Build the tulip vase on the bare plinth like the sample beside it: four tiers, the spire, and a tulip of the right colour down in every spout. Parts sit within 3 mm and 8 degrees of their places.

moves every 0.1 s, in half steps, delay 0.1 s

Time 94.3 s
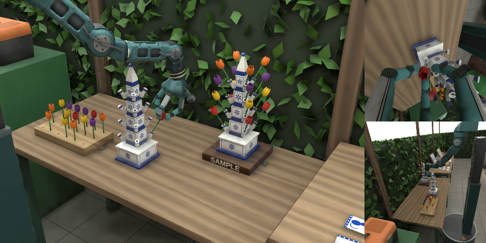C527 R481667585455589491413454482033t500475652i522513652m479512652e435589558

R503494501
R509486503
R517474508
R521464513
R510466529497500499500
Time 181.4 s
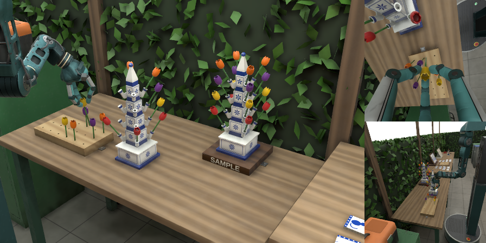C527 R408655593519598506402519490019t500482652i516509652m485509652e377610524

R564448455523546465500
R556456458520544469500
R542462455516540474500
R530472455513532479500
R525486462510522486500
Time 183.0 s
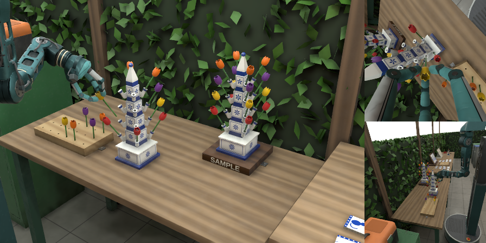C527 R427643576553584508421546540019t500482652i516509652m485509652e376610513

R517530503
R517532503
R517530503
R514522503
R508514502
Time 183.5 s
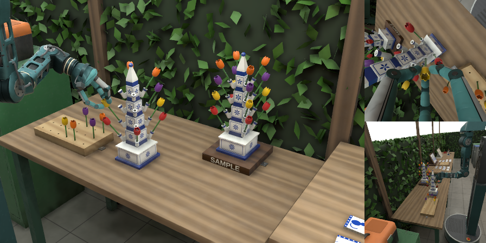C527 R431651577552585508420546540019t500482652i516509652m485509652e375610514

R504506502
hold
R500500500
hold
hold
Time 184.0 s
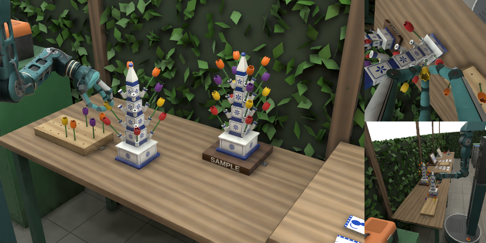C527 R433653577553585508420546540019t500482652i516509652m485509652e375610515

hold
Rt500504498i495497497m506497497
Rt500501500i499500500m501500500
Rt500499500i501500500m499500500
Rt500498500i501501500m499501500
Rt500498500i502501500m498501500
Rt500497500i502501500m498501500
Rt500494500i505503500m494503500
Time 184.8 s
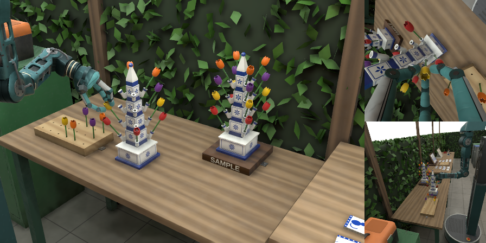C527 R433653577553585508420546540024t500479653i518510653m483510653e375610515

hold
hold
hold
R497494499
R489486498
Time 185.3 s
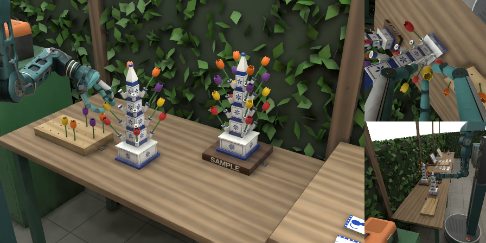C527 R433653577553585508421546540036t500474653i522513653m478513653e375610515

R477476498499500503500
R465468502498498504500
R448478516496490508500
R433502536492482517500
R422526555491476526500
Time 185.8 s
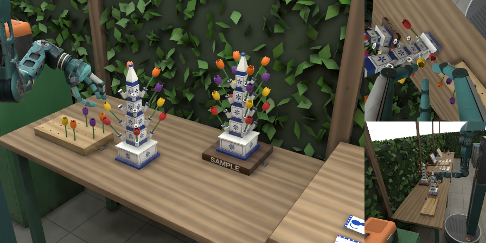C527 R423647579548587508417543535036t500474653i522513653m477513653e376610514

R412544567487472531500
R408556572486470533500
R408562572486470533500
R412566569486470533500
R414568565488470532500
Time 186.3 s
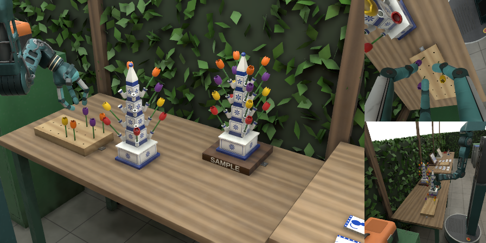C527 R399661597521598506402520508036t500474653i522513653m477513653e376610527

R424566556490474528500
R443562544493480522500
R465558526496488515500
R485554510
R497540502
